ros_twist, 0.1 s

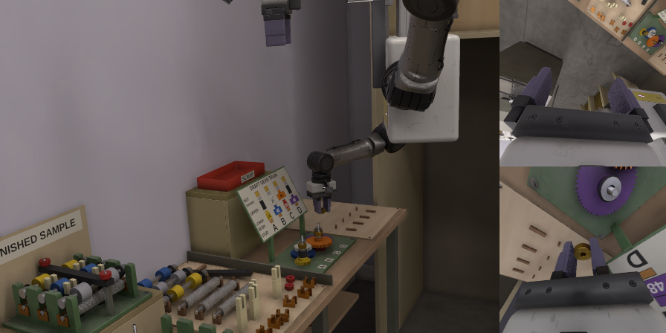R 301 -305 105, 0 0 -100, 87 49 0, 25. L 327 462 729, 0 0 -100, 0 -100 0, 94. Base. Camera 173 1678 756, 18 -95 -23, -98 -17 -7

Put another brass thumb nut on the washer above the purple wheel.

right_twist: {linear: {x: 0.017, y: 0.130, z: 0.014}, angular: {x: -0.05, y: 0.00, z: 0.66}}
right_gripper: {position: 0.000}
left_twist: {linear: {x: 0.000, y: 0.000, z: 0.000}, angular: {x: 0.00, y: 0.00, z: 0.00}}
left_gripper: {position: 0.094}
cmd_vel: {linear: {x: 0.000, y: 0.000}, angular: {z: 0.00}}
